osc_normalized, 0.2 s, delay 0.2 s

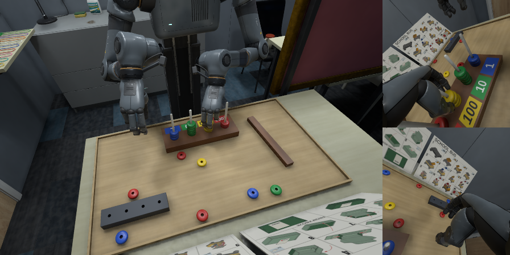R 509 -255 198, -1 -1 -100, 96 -28 -1, 49, tips 17 14 124, 27 80 125, 6 79 125, -13 40 67. L 456 -20 90, 1 1 -100, -88 48 0, 31, tips 16 -22 124, 26 -69 125, 6 -69 125, -14 -43 56. Base. Camera 979 -208 631, -68 15 -72, 26 96 -4

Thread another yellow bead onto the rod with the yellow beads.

[0.023, 0.225, -0.006, -0.003, -0.002, 0.241, 0.00, 0.000, 0.000, 0.000, 0.000, 0.000, 0.000, 0.000, 0.014, 0.000, 0.000, 0.000, 0.000, 0.011, 0.011, 0.240, 0.000, 0.000, 0.000, 0.16, 0.000, 0.030, -0.001, 0.007, -0.031, 0.000, 0.000, -0.037, 0.001, -0.001, 0.007, 0.013, 0.000, 0.000, 0.000]
